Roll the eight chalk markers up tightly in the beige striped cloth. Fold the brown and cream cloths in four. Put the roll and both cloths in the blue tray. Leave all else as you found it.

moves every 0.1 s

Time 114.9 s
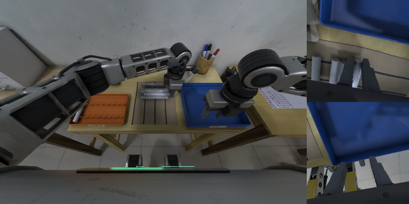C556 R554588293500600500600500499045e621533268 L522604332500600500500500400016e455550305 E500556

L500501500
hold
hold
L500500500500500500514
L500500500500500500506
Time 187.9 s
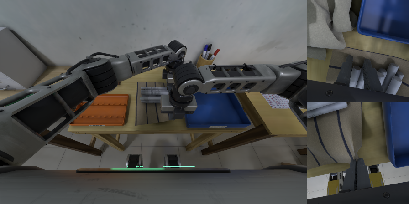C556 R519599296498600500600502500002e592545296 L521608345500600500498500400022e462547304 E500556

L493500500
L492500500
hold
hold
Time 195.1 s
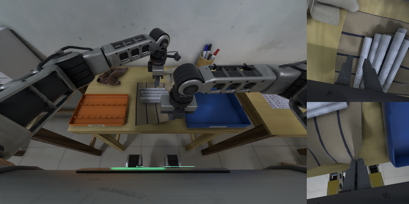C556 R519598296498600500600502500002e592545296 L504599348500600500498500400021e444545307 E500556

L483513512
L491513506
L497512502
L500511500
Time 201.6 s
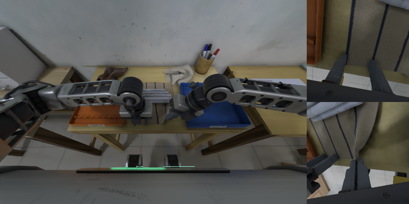C556 R515599297450587500587550499002e612549277 L484608296500600500600500500044e413561293 E500556

L500503500
hold
hold
L500502500500500500497
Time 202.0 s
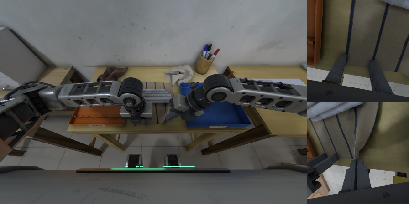C556 R515599297450587500587550499002e612549277 L484609296500600500600500500044e413561293 E500556

hold
L500502500500500500497
hold
L500502500500500500497
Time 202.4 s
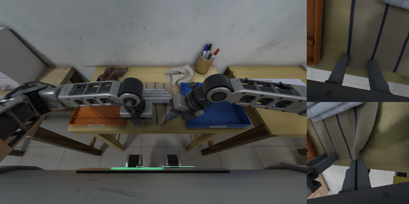C556 R515599297450587500587550499002e612549277 L484609296500600500600500500035e413561293 E500556

hold
L500502500500500500497
hold
L499502500499500500497
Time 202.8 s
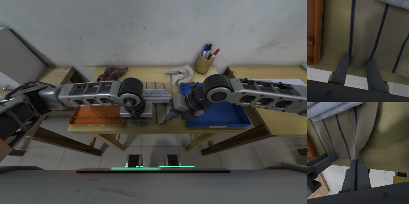C556 R515599297450587500587550499002e612549277 L484609296500600500600500499030e413561293 E500556

hold
L500502500500500500497
hold
L500502500500500500497
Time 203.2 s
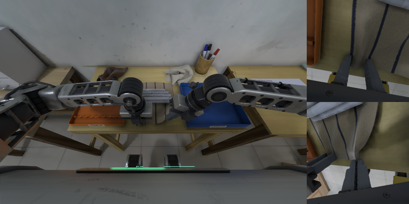C556 R515599297450587500587550499002e612549277 L484609296500600500600500499024e412561293 E500556

hold
L500502500500500500497
hold
L500502500500500500497
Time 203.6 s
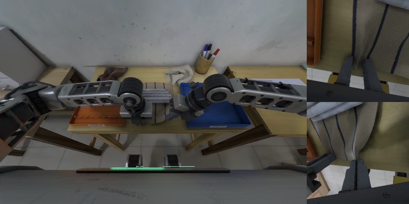C556 R515599297450587500587550499002e612549277 L484609296500600500600500499019e413561293 E500556

hold
L499502499500500500497
hold
L500502500500500501497
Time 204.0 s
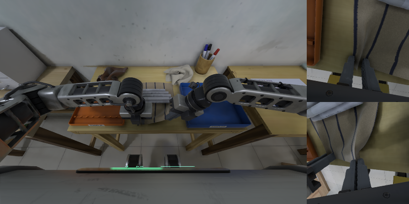C556 R515599297450587500587550499002e612549277 L484609296500600500600500499016e412561293 E500556

hold
L500502500500500500497
hold
L499502499499500500497
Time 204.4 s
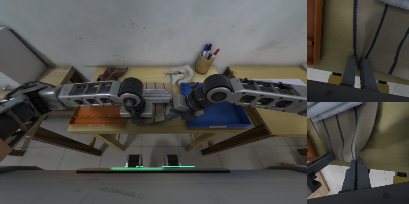C556 R515599297450587500587550499002e612549277 L484609296500600500600500499006e413561293 E500556

hold
L499502500500500500497
hold
hold
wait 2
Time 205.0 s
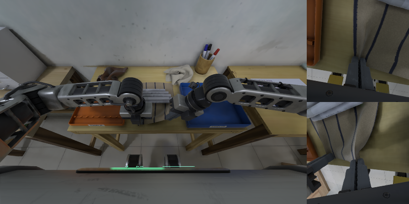C556 R515599297450587500587550499002e612549277 L484609296501600500600499499002e412561293 E500556

L500502500500500501508
hold
hold
hold
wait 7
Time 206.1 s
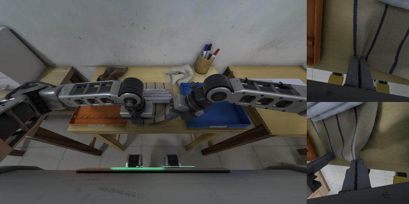C556 R515599297450587500587550499002e612549277 L484609296500600500600500499003e413561293 E500556

L499501500500500500490
hold
hold
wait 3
R502500501496500498500 L501493502496499495500
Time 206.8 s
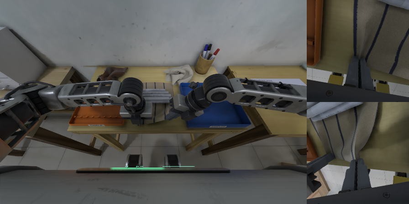C556 R515599297450587500587550499002e612549277 L484609296500600500600500499002e413561293 E500556

R504499503492500495500 L503485504492499490500
R504498505491499494500 L503482507490499487500
R504498506491499494500 L503482508490499487500
R504498506491499494500 L503484508490499488500
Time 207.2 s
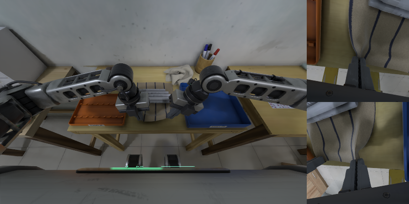C556 R516599298456589491590543495002e609548282 L485603298514598489599486502002e407559291 E500556

R504496507490499494500 L503485509491499489500
R504494509489499494500 L503487511490499493500
R503492511488499495500 L503487512488499497500
R503490513488499496500 L504488514487500499500
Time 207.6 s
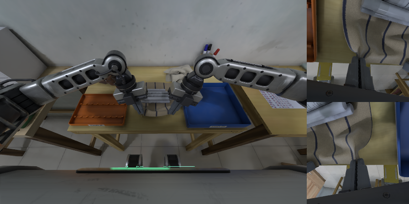C556 R518596302465590474594533490002e604546288 L487596303527592473596474507002e406558291 E500556

R503488515488498496500 L503489515488500500500
R502489516488498495500 L502491515488500500500
R501491517488499496500 L502493516488500500500
R500494518490499498500 L501495518490500500500
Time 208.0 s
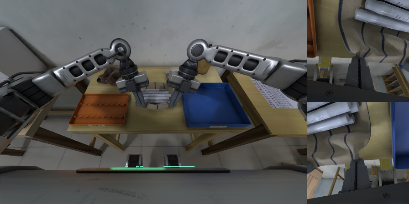C556 R519592309471586457596525486002e596545294 L488592309527586456596475512002e412556296 E500556

R500497519493499499500 L501497519493500500500
R500498520494500500500 L500498520494500500500
R500499520494500500500 L500499520494500501500
R500499520494500500500 L500499519494500501500e515490510
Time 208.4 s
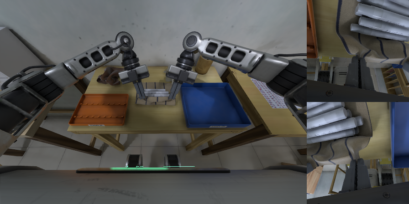C556 R519591316472581449596524485002e589545298 L488591317527581448596476514002e419554299 E500556

R500500518495500499500 L500500518495500500500e513486510
R500501516 L500501516
R500503514501500500500 L500502515502500500500
R500505513503500500500 L500504513504500500500
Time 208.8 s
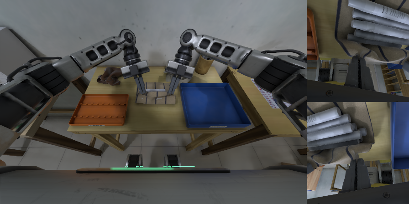C556 R519591324472578444596522484002e583545301 L488591325527578444596478515002e424550303 E500556

R501506512504500500500 L500506512504499500500
R500508511504500500500 L500508511503499500500
R500508509504501500500 L500508509503500500500
R500506505 L500506505
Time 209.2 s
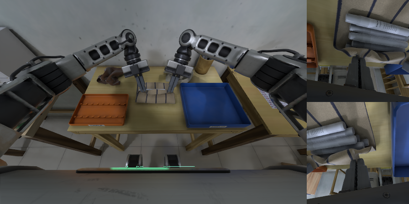C556 R519594329472581449596523485002e581545302 L488594330527581448596477514002e426550303 E500556

L500502502
hold
hold
R500502505501500500500 L500503504501500500500
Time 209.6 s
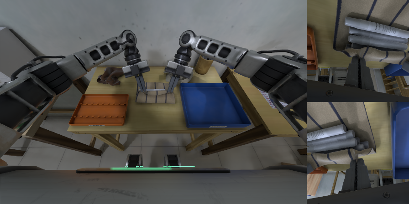C556 R519595330472582450596524484002e581545302 L488595330527581449596477514002e426550303 E500556

R500505509502500500500e495497503 L500506508502500500500
R500506510502500500500 L500506510503500500500
R500505508502500500500 L501505509503500500500
R500505507503500500500 L501504508503500500500
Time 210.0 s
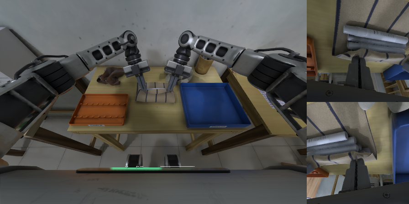C556 R519597334472583452596524485002e579544303 L488597334527583452596476513002e428550304 E500556

R500505507504500500500 L500504507503500500500
R500504506504500500500 L500504506504500500500
R500503505503500500500 L500503505504500500500
hold
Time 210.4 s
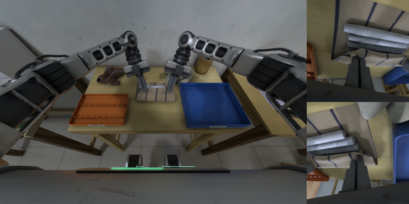C556 R519599336472585456596525487002e579544303 L488599336527586456596476511002e429549304 E500556

R500500501501500500500
hold
hold
hold
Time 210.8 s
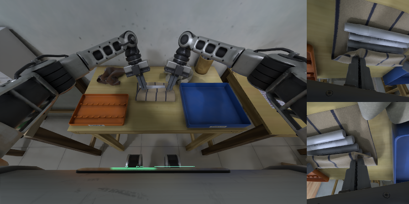C556 R519599336472586457596525487002e579544303 L488598336527586456596476511002e428549304 E500556

hold
hold
hold
hold
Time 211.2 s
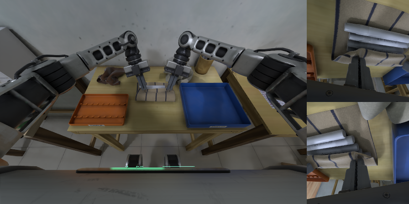C556 R519598336472586457596525487002e579544303 L488598336527586456596476511002e428549304 E500556

R500501501500500500506 L500501501500500500514
L500501501501500500507
R500501501501500500500 L500501502
R500501502502500500500 L500501502502500500500
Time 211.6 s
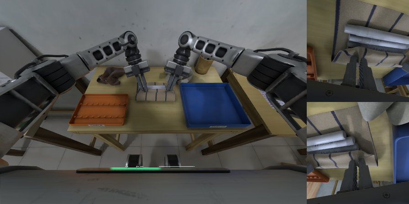C556 R519599337472586457596525487006e579544303 L488599337527586457596476511008e428549304 E500556

R500501505502500500500 L501501505502500500497
R500501508503500500500 L500501507503500500500
R500501510504500500500 L500501510503500500506
R500502511504500500500 L500502511504500500500
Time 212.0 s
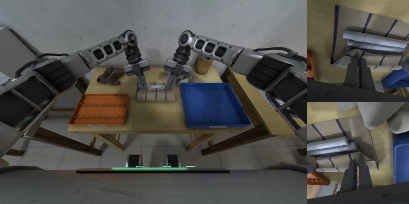C556 R519599340472588462596526488006e578544303 L488599341527588461596475510007e429549305 E500556

R500502511503500500500 L500502511504500500500
R500501511503500500500 L500502510504500500500
R500501510504500500500 L500501510503500500500
R500501510504500500500 L500501510503500500500
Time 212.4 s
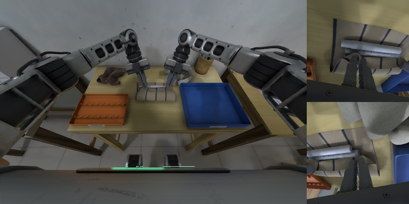C556 R520600345472590466596526490006e576544304 L488600345527590465596474509007e431548305 E500556

L500500507
R500500502
hold
hold
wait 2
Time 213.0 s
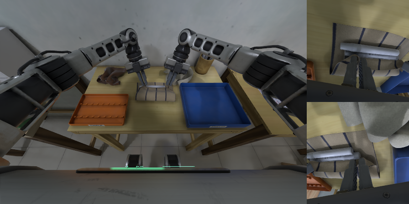C556 R519600346472590467596526490006e575543304 L488600346527590466596474508007e432547305 E500556

R500500501500500499528 L500500500500500500527
R500499501 L500499501500500501500
R500497500500500499500 L500498501
R501496500500499498500 L500497500501500501500
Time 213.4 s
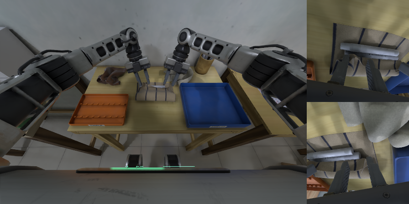C556 R520600346473590467596525490034e575543305 L488600346526590466596475509034e433547306 E500556

R501493500501499497500 L498493499501501503500
R501491499502499496500 L497490499502501504500
R502490498503499496500 L498489498502502504500
R502491497503498496500 L497491497503502504500
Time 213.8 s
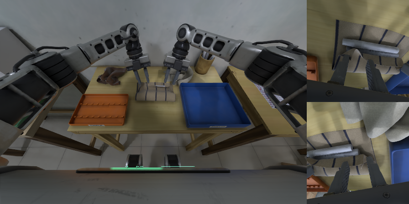C556 R520596346478593469598520492034e575541305 L487596346521592468598480506034e431545306 E500556

R502494492502498495500 L498495493503502505500
R502498486503498494500e510493498 L497498486503501506500
R503501478503498494500 L497500478503501506500
R502502474503499495500 L497502474503502505500
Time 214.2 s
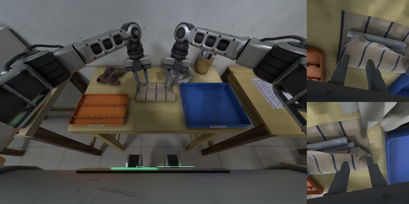C556 R521595340487595473599512496034e580538304 L486595340513595473599487503034e427544305 E500556

R501501482 L499502482502501503500
hold
hold
hold
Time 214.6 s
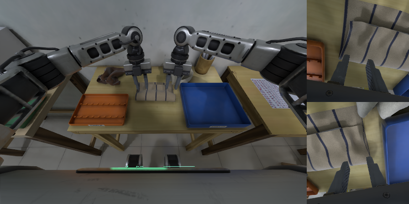C556 R521595335489596474599510496034e583538303 L486595336510596475599490502034e424545304 E500556

hold
hold
R500500504502493500466 L501499495504500501540
R500499508504486500500 L501498490509500502540
R500498509504483500500 L501498488511501503529
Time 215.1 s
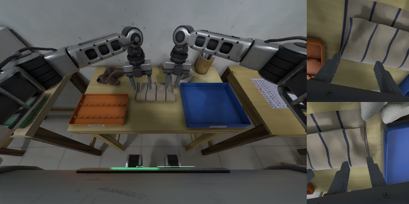C556 R521595337491597476599510506034e581538304 L486595333509598480600491502074e422544304 E500556

R499498509504483501500 L502498489511501503500
R499499510504483501500 L503499489510500503500
R499499509504484500500 L503499489510500503500
R499499509504484500500 L503499491511500502500
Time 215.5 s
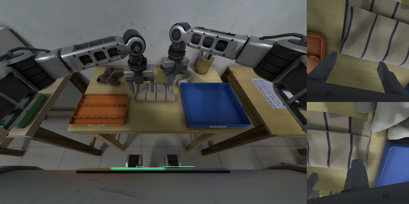C556 R521594340495598479595511529000e578537305 L487594329505600494600495500080e418544303 E500556

R499499509504483501500 L503499492511500502500
R498500508504483501500 L503500492510500503500
R498500508504484500500e495494502 L504500493510500503500
R497500508504484501500 L505500494508500502500
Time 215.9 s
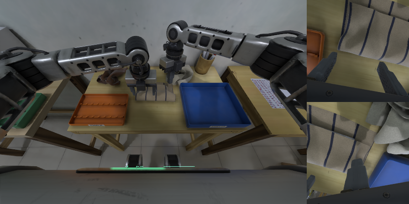C556 R520594344500599485584508554000e575535306 L489594325500599512600500500080e418543303 E500556

R495500509503484501500 L505501494506500500500
R494501509503484501500 L505502494505500500500
R493501510503483501500 L506502495504500500500
R492502510503483501500 L507502495504501500500
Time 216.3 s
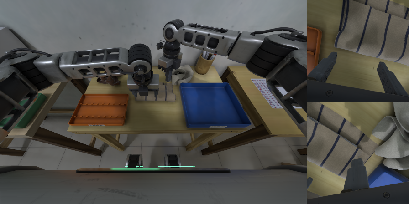C556 R518594348501599489570507571000e572535307 L490595323500598520600500500080e419544303 E500556

R490503509502484501500 L507503495504500500500
R489503509502484501500 L507504495505500500500
R488503509503483501500 L508504496505500500500
R488503508503483502500 L508504496505500500500
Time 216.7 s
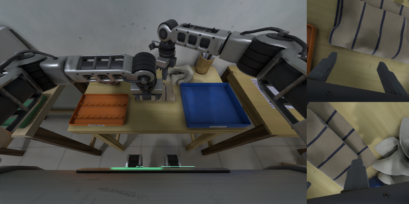C556 R513595352502600493547505588000e566535308 L494596321500596527600500499080e422545304 E500556

R488503507503484502500 L508504496504500500500
R488504507503484501500 L507505497504500500500
R488504506503483501500 L507505498505500500500
R490504505502483501500 L506506498505500500500
